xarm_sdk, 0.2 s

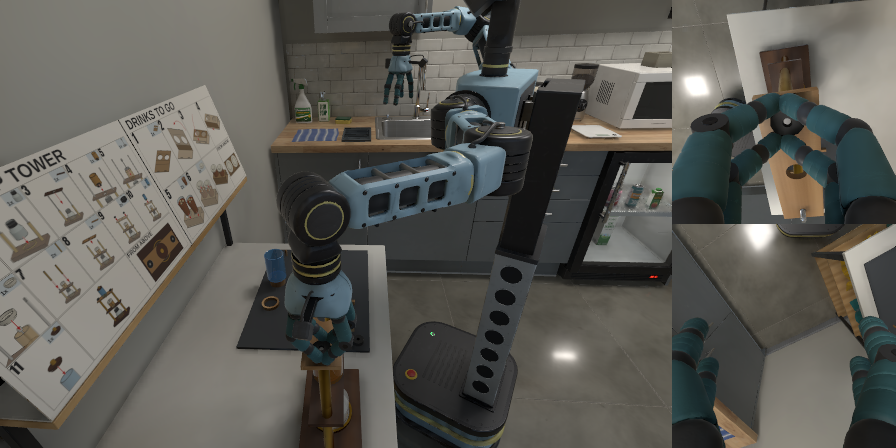R 377 -161 478, 0 0 -100, 0 100 0, 112, tips 19 -66 131, 19 66 131, -19 66 131, -19 -66 131. L 74 750 319, 0 0 -100, 92 39 0, 0, tips 20 3 128, 19 -8 131, -19 -8 131, -19 4 129. Base. Camera -142 1023 719, 49 -71 -50, -84 -54 -3
right.set_servo_cartesian([377.3, -161.4, 478.2, 180.0, -0.1, 180.0])
right.set_gripper_position(850)
right.move_thumb(18.6, -65.8, 131.2)
right.move_index(18.6, 65.7, 131.2)
right.move_middle(-18.6, 65.7, 131.2)
right.move_ring(-18.6, -65.7, 131.2)
left.set_servo_cartesian([74.1, 750.4, 318.9, 179.9, 0.1, 112.8])
left.set_gripper_position(0)
left.move_thumb(19.7, 3.3, 127.8)
left.move_index(18.6, -8.4, 131.1)
left.move_middle(-18.6, -7.9, 130.8)
left.move_ring(-18.6, 4.1, 128.7)
base.move(0.0, 0.0, 0.0)

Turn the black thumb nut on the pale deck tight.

right.set_servo_cartesian([377.6, -160.4, 478.4, 180.0, -0.1, 180.0])
left.set_servo_cartesian([75.4, 751.0, 315.3, 179.9, 0.2, 74.8])
left.move_thumb(18.7, 7.7, 129.8)
left.move_index(18.6, -4.8, 129.0)
left.move_middle(-18.6, -5.4, 129.3)
left.move_ring(-18.6, 5.7, 129.2)
